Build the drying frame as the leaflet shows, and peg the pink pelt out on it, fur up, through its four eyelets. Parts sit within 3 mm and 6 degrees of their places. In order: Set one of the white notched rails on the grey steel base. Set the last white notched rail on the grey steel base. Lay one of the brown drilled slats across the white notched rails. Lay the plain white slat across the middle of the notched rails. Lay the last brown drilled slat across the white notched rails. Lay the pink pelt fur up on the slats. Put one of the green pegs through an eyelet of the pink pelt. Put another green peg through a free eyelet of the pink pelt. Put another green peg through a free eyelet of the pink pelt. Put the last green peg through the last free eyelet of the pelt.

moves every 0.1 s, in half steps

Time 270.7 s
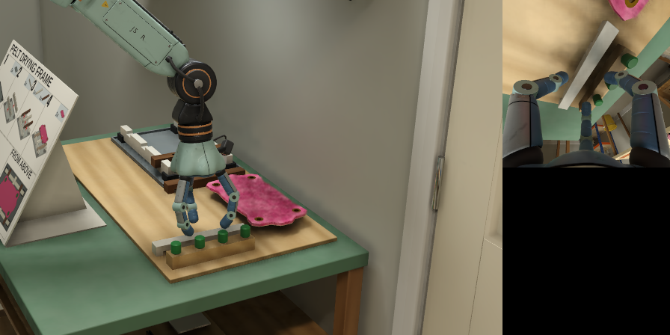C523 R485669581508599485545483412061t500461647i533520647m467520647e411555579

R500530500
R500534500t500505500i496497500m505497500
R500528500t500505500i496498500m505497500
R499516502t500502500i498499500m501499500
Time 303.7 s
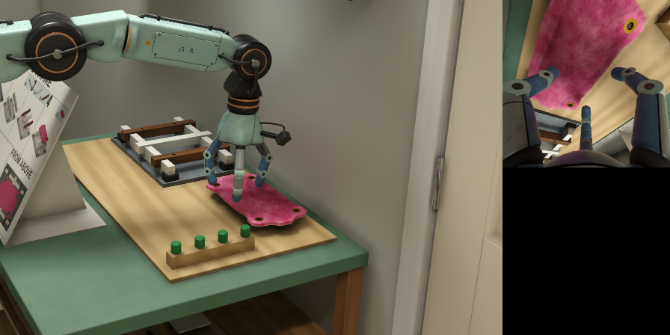C523 R499667619493600496416492446091t500445647i546526647m454526648e422594594

Rt500477496i514508499m491506499
Rt500477495i511507499
Rt500478493i509505499
Rt500484495i507504500
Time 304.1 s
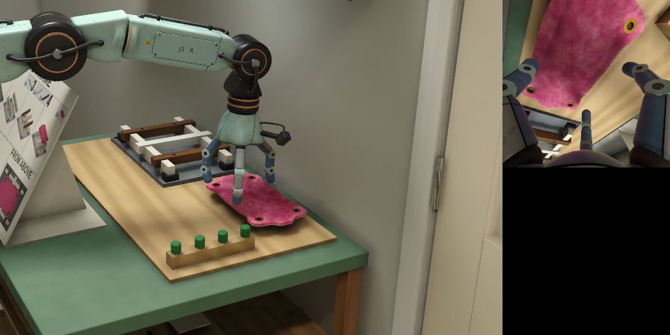C523 R499667619493600496416492446124t500418641i558534646m448531647e422593594

Rt500489496i505503500
Rt500492498m499500500
Rt500493498
Rt500494497
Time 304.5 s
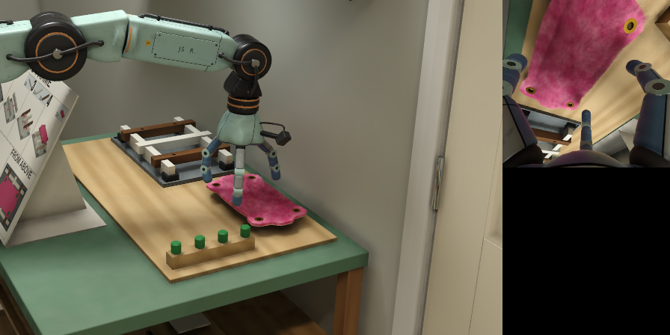C523 R499667619493600496416492446135t500406638i563536647m447531647e422593594

Rt500493497
R500502500t500497498
R499514502t500498499
R499528502t500498499
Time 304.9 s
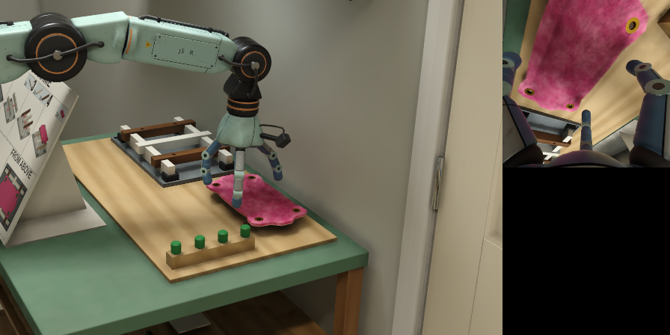C523 R499669619493600496416492446138t500402635i563536647m447531647e422594594

R501534503500498500500
R502528501t500498499
R500516500t500498499
hold
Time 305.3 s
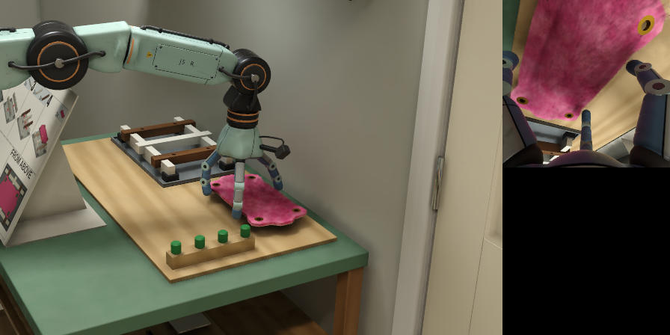C523 R499674619493600496417492445140t500399634i563536647m447531647e422597594

Rt500498499
hold
Rt500509506i496498501m506497501
Rt500509506i495497501
Rt500509506m506497501
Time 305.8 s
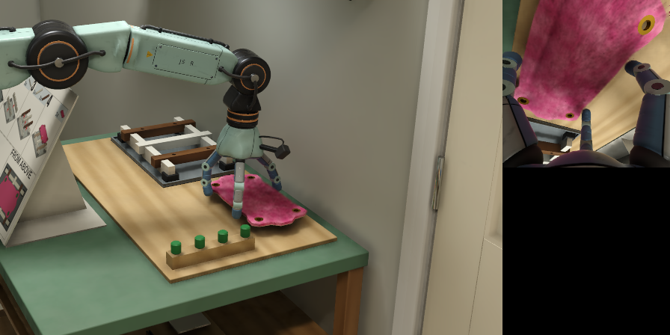C523 R499674619493600496417492445132t500404638i560535647m450529648e422597594

Rt500509505i497498500m505497500
Rt500510505i497498500m506496500
Rt500511505i497498500
Rt500511504m504495500
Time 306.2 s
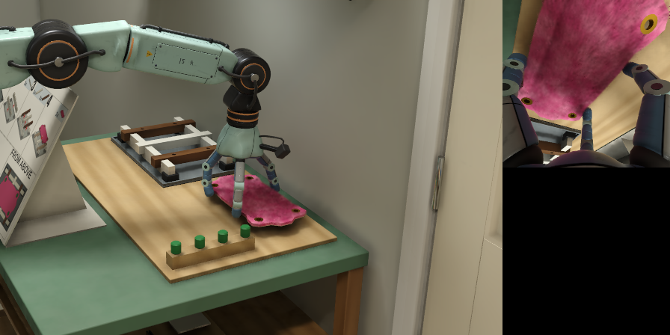C523 R499674619493600496417492445127t500407640i557534647m453530648e422597594

Rt500511504m503495500
Rt500511504i499498500m502494500
hold
hold
R500488500
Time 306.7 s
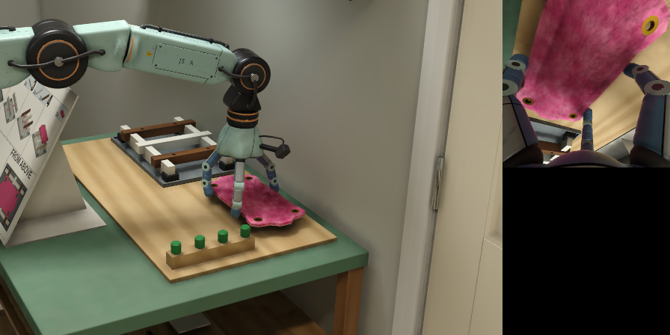C523 R499674619493600496417492445127t500409640i557536647m453531647e422597594

R498470499
R498450499
R498434499
R495428497
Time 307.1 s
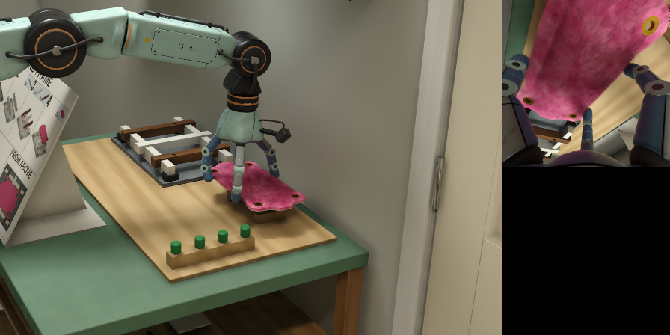C523 R499664619493600496417492445127t500409640i557536647m453531647e421591594

R493430496
R495444497
R496462499
R497482501
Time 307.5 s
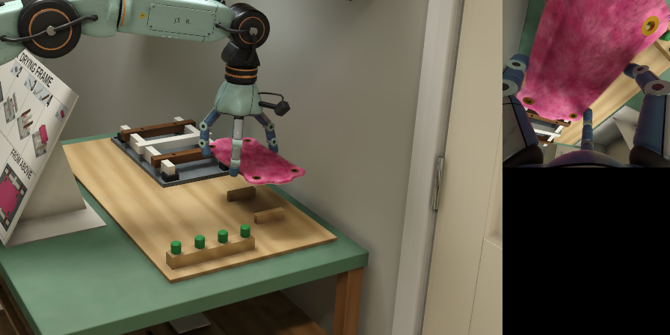C523 R498651619493600496417492445127t500409640i557536647m453531647e420583593

hold
R500500500
hold
hold
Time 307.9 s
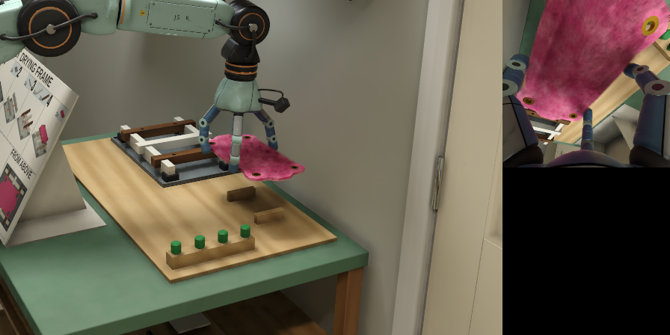C523 R497651619493600496417492445127t500409640i557536647m453531647e420583593

hold
B500502500
B500505500
B499509500
B499513500
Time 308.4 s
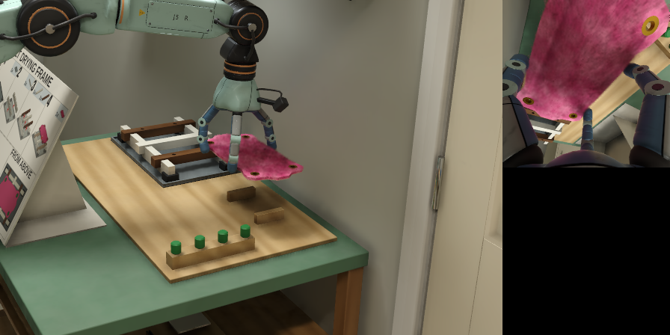C523 R497651620493600496417492445127t500409640i557536647m453531647e419583595

B499517500
B499521500
B499524500
B499527499
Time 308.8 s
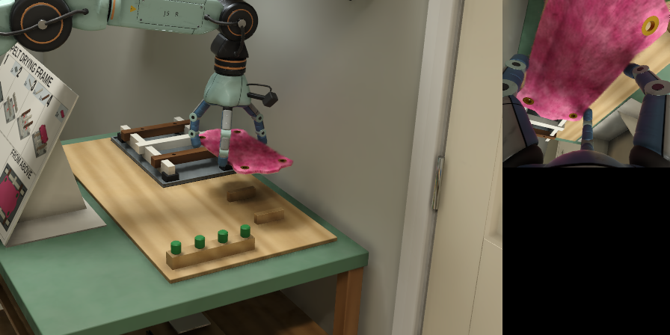C523 R491651628493600496417492445127t500409640i557536647m453531647e414583602

B498529499
B498531500
B498534500
B498536500
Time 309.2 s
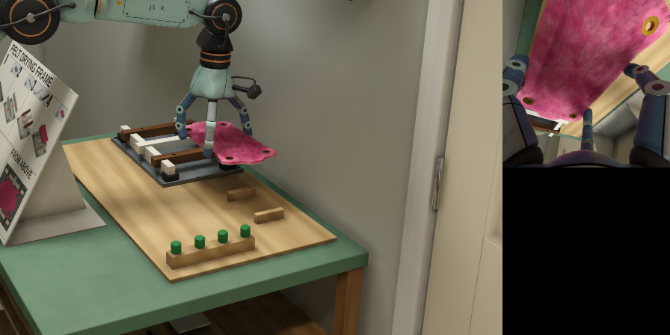C523 R484651639493600496417492445127t500409640i557536647m453531647e406583613

B498536500
B499537499
B499537499
B498538500
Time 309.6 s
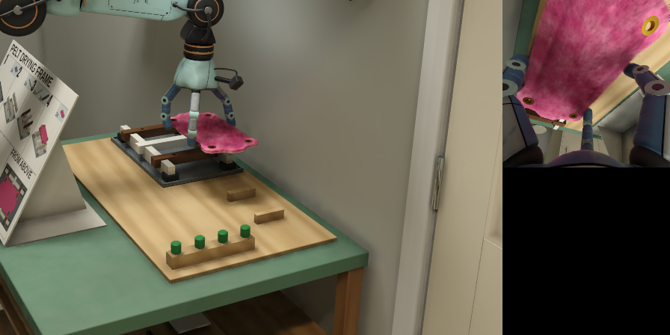C523 R475651652493600496417492445127t500409640i557536647m453531647e397583627

B498538500
B498538500
B498536499
B498534499
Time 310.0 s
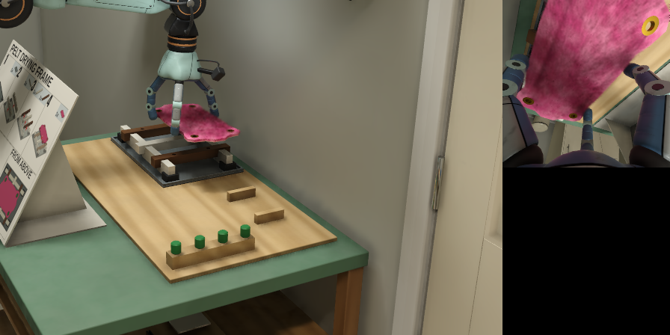C523 R466651666493600496417492445127t500409640i557536647m453531647e388583641

B498532500
B498530500
B499528500
B499525500
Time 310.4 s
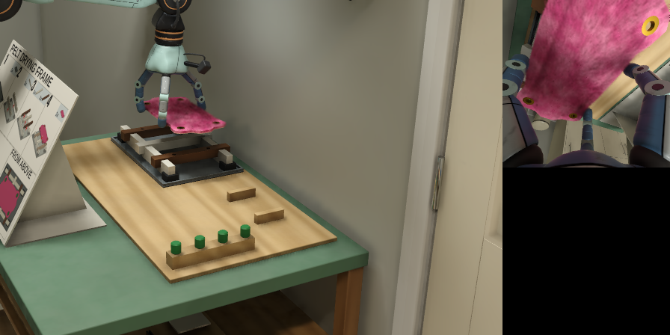C523 R458651677493600496417492445127t500409640i557536647m453531647e381583652

B499522500
B499518500
B499515500
B499511500
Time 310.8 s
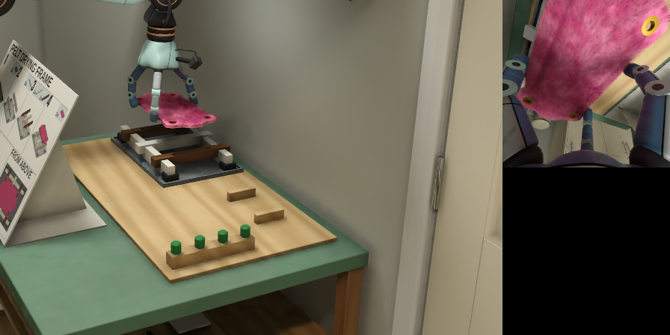C523 R454651684493600496417492445127t500409640i557536647m453531647e376583659

B500507499
hold
hold
hold
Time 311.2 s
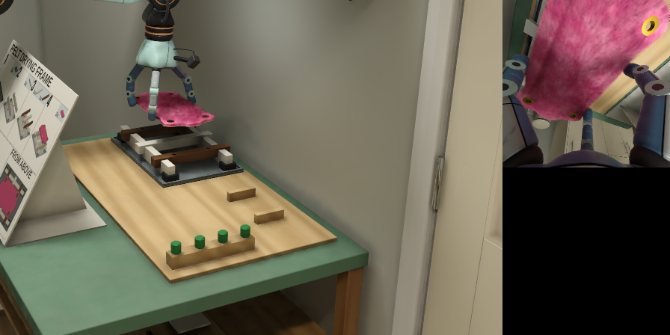C523 R453651685493600496416492446127t500409640i557536647m453531647e375583660

hold
hold
hold
hold
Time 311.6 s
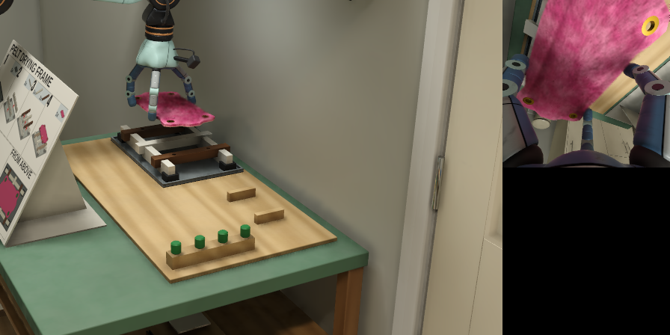C523 R453651685493600496416492446127t500409640i557536647m453531647e375583660

R499516502
R499534504501502498500
R498552506502502497500
R498558506502502497500
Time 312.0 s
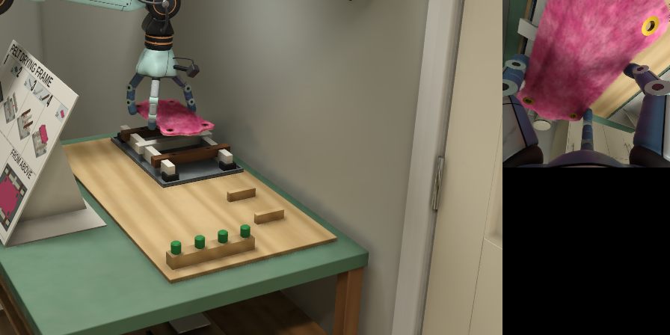C523 R453657686494600497416493446127t500409640i557536647m453531647e375583660

R499552504502502497500
R502538501
R500518500
hold
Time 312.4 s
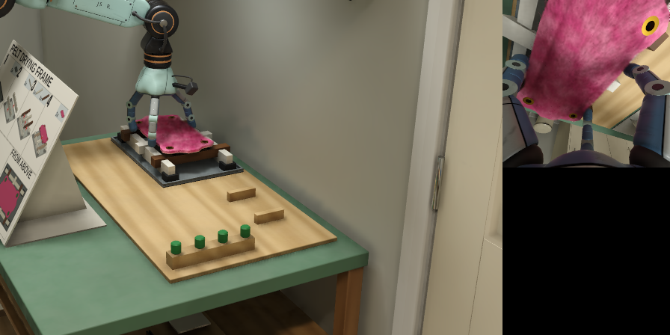C523 R453666686495600498415495447127t500409640i557536647m453531647e375584661

hold
hold
hold
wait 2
R509504501498500499500
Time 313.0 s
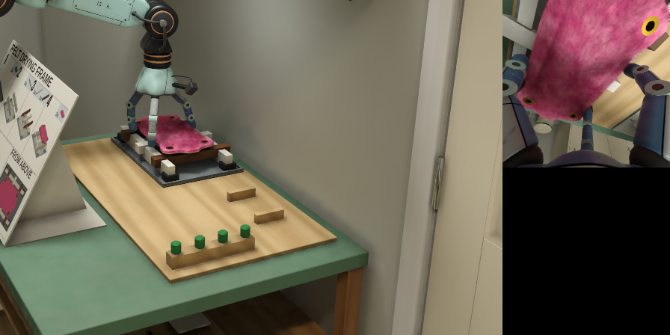C523 R453666686495600498415495447127t500409640i557536647m453531647e375584661

R515508503
R511510502
R504508501
R500506500
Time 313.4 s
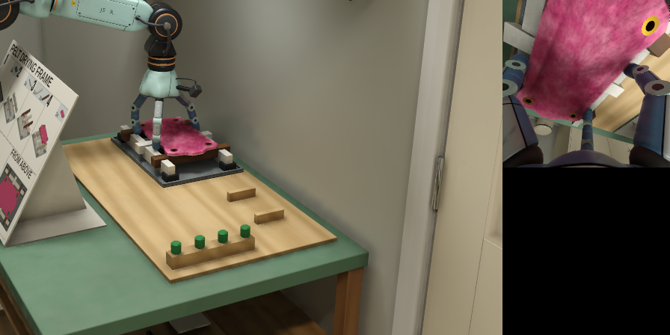C523 R455668687496600497415495447127t500409640i557536647m453531647e376590661

R500506500
R500506500t500506503m501496500
Rt500504503
hold
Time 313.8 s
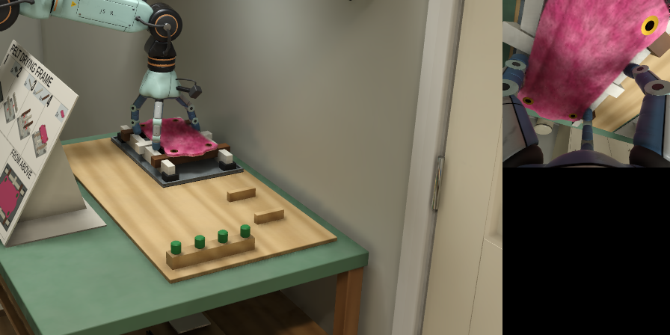C523 R455668687495600497415495447128t500408641i557535647m453531647e376591661

hold
R500496500500500500500t500508504
R500490500502500501500t500511504m501498500
R502490501
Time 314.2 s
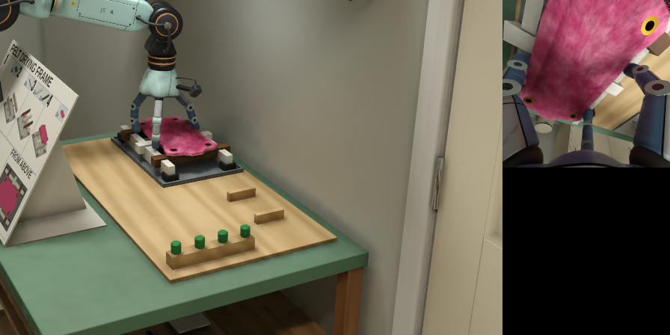C523 R455667687495600498415495447127t500410642i557536647m453532647e376591661

hold
hold
hold
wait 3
R500502500499500497500
